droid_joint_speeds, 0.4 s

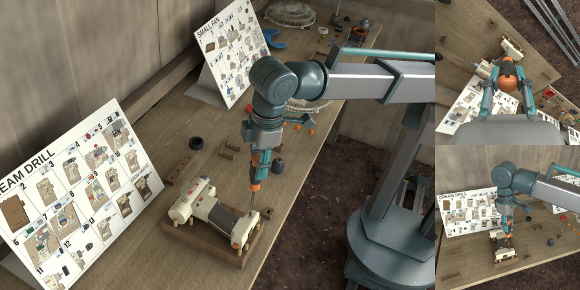R joints 35 105 190 190 0 -105 -167, 713 -465 271, 0 0 -100, 75 66 0, 31. Torso joints 607. Base. Camera 1345 -275 920, -67 -31 -67, -46 89 5

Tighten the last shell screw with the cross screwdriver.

[0.00, 0.00, 0.000, 0.000, 0.00, 0.00, -0.01, 0.77, 0.000, 0.000, 0.000, 0.000]
